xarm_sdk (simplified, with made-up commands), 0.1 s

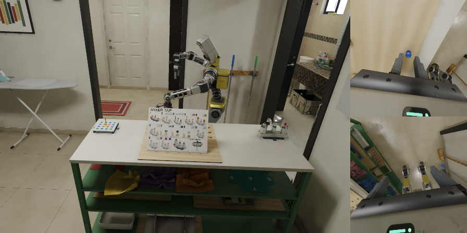R 404 7 263, 0 0 -100, 0 -100 0, 110. L 321 611 54, 0 0 -100, 29 -96 0, 28. Base. Camera -156 2241 927, 22 -87 -44, -97 -26 3
right.set_servo_cartesian([404.0, 6.7, 262.6, -180.0, 0.0, -0.1])
right.set_gripper_position(850)
left.set_servo_cartesian([320.9, 611.0, 53.9, 179.9, 0.3, 16.6])
left.set_gripper_position(220)
base.move(0.0, 0.0, 0.0)

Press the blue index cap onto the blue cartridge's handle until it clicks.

left.set_servo_cartesian([320.9, 610.8, 29.4, 179.9, 0.2, 16.6])
base.move(-0.1, 0.0, 0.0)
